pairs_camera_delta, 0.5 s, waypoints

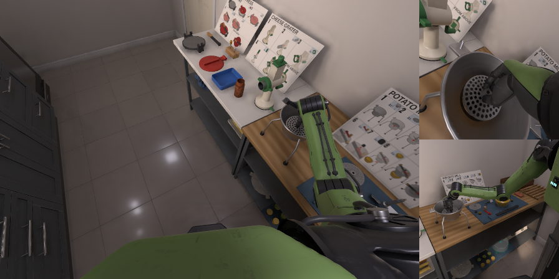R 409 -74 776, 3 53 85, 75 -57 33, 13, tips 15 29 124, 24 56 125, 7 58 124, -10 43 55. Base. Camera 1633, 0 -52 -85

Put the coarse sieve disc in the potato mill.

position x=+2 y=+6 z=+9 rotation rx=-0.5 ry=+0.3 rz=+2.8 grip=-13 thumb thumb_x=+1 thumb_y=+20 thumb_z=-6 index index_x=-2 index_y=-6 index_z=-2 middle middle_x=-1 middle_y=-12 middle_z=-6 ring ring_x=+0 ring_y=-1 ring_z=+1 | base forward=+0 left=+0 turn_left=+0.0
